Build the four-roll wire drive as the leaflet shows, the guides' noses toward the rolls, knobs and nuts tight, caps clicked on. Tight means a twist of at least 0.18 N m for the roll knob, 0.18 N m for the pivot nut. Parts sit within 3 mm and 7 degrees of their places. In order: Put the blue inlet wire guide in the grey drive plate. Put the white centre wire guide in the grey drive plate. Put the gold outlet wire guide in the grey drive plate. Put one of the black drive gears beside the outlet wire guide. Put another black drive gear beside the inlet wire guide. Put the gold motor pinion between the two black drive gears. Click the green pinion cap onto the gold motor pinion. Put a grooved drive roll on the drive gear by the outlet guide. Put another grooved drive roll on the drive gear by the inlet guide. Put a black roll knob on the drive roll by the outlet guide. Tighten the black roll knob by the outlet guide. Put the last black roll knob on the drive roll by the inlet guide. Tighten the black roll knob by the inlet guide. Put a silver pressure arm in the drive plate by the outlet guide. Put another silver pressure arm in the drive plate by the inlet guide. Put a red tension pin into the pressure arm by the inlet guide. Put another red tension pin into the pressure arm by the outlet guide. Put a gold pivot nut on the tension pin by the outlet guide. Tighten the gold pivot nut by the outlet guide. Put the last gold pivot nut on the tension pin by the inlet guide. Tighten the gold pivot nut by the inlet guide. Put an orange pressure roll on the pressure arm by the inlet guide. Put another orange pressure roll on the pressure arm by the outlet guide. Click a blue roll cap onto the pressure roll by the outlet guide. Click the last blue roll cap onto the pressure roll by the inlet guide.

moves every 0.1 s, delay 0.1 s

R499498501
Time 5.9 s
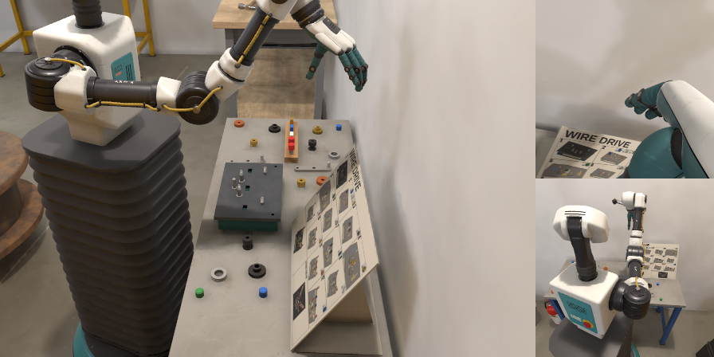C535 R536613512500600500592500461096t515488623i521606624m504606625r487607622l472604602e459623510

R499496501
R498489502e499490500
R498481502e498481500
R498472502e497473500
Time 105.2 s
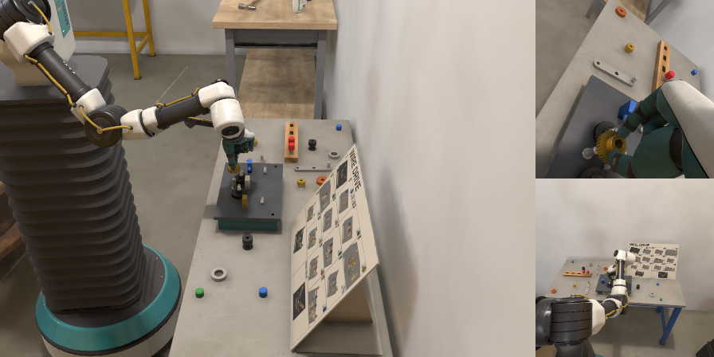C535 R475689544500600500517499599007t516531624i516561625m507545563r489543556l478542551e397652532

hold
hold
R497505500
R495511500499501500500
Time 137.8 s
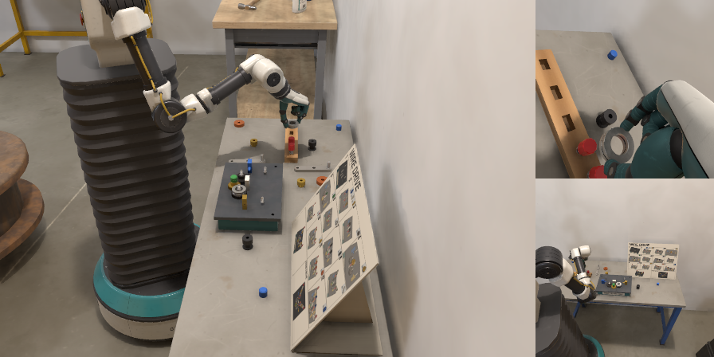C535 R518693611501600500583499556021t515522624i515571625m506544563r490542557l478542551e426669579

Rm500501500r499501499
hold
R500498501
hold
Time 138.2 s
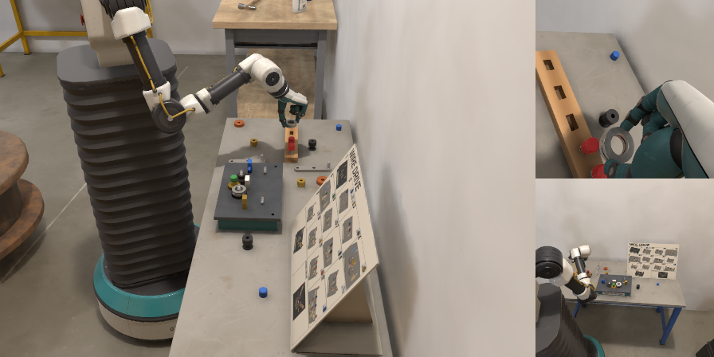C535 R518693611500600500582500557021t515522624i515571625m506545563r490542556l478542551e425669579

B500500498
B499501490
B498502477
B496503463
B495504450
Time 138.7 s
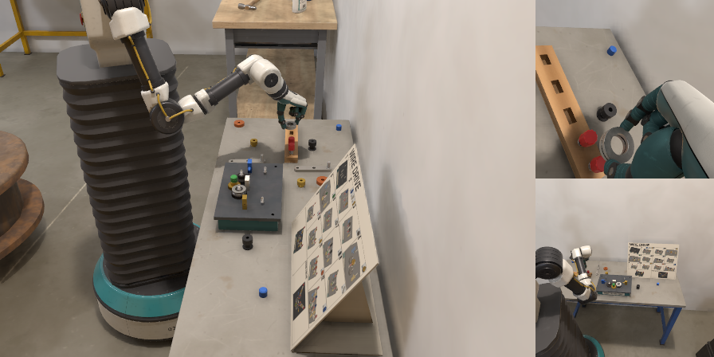C535 R517693607500600500584500554021t515522624i515571625m506545563r490543556l478542551e423669578

B494505440
B493506432
B492506428
B493506427
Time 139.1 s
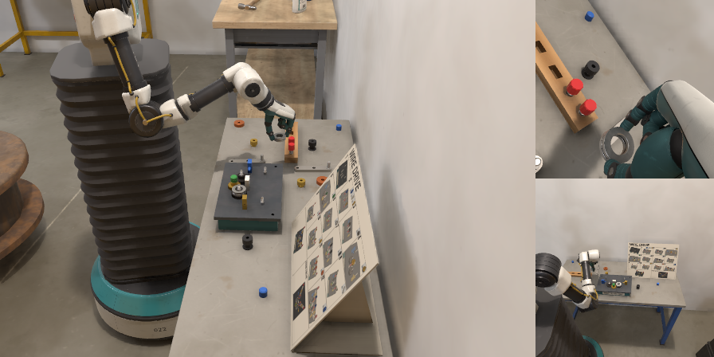C535 R506693586500600500592500538021t515522624i515571625m506545563r490543556l478542551e409669573

B493506430
B493506436
B494505444
B496503456
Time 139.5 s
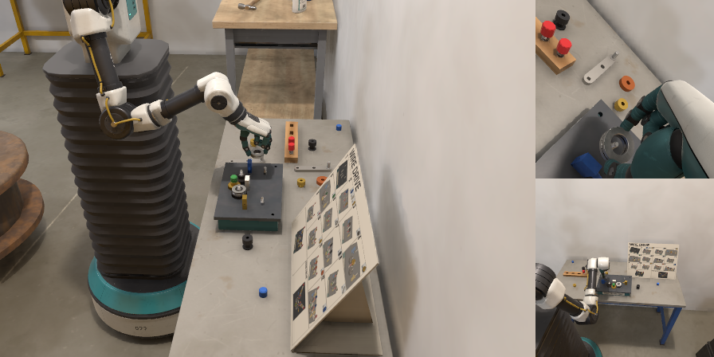C535 R489693563500600501598499518021t515522624i515571625m506545563r490543556l478542551e391669571

B497502468
B498502482
hold
hold
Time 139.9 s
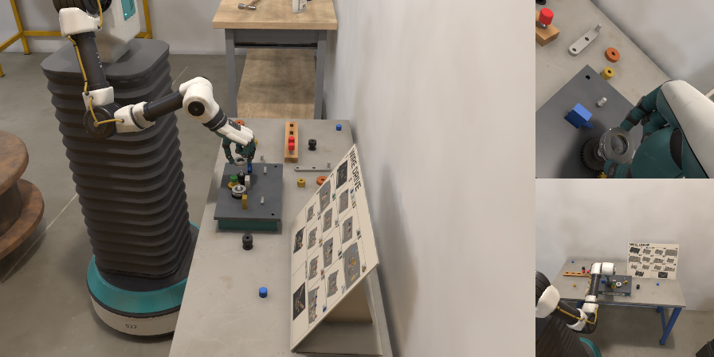C535 R479693554501600500600499508021t515522624i515571625m506545563r490543556l478542551e382669571

hold
hold
hold
R500505500
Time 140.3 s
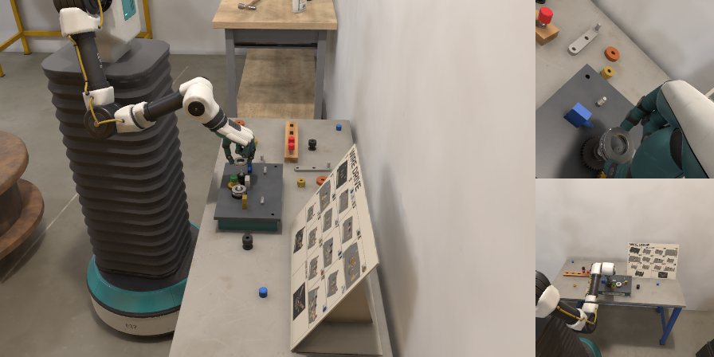C535 R479693553500600500600500508021t515522624i515571625m506545563r490543556l478542551e382669571

R500511500
R499510500499499501500
hold
hold
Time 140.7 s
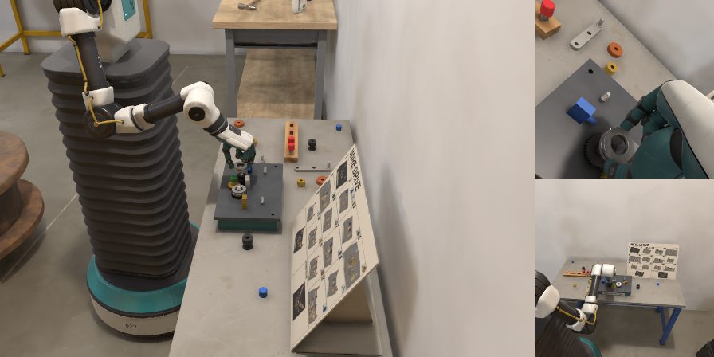C535 R479697553500600500600500509021t515522624i515571625m506545563r490543556l478542551e382670572

hold
R500499501
R501502501
R501504501
R501505502
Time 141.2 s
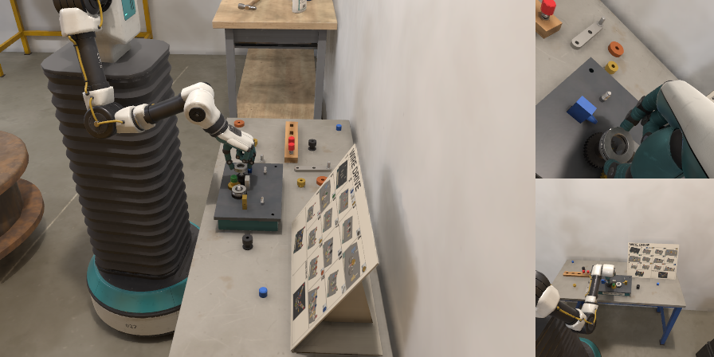C535 R479697553500600500600500509021t515522624i515571625m506545563r490543556l478542551e382670572

R500504501
R500504501
R500504501
R500505501
